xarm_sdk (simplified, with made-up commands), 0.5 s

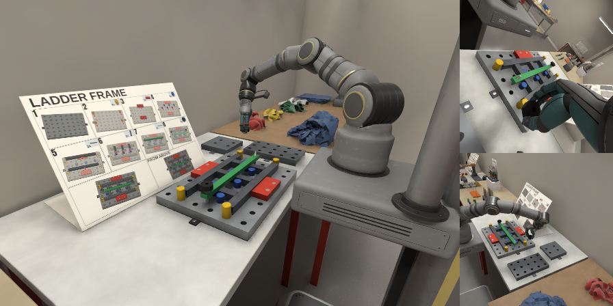R 481 -174 113, 0 0 -100, -26 97 0, 28, tips 13 18 104, 20 58 106, 6 59 105. Base. Camera 56 688 388, 46 -81 -37, -86 -51 3
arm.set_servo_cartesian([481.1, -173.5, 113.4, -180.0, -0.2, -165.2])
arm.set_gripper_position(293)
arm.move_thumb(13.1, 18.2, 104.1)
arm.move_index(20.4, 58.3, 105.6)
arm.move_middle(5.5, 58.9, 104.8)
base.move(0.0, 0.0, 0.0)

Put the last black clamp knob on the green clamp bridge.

arm.set_servo_cartesian([479.1, -171.8, 114.9, -179.9, -0.1, -165.2])
arm.set_gripper_position(137)
arm.move_thumb(15.3, 38.0, 98.5)
arm.move_index(18.8, 46.9, 102.7)
arm.move_middle(5.2, 50.3, 102.1)
base.move(-79.9, 70.7, 0.0)
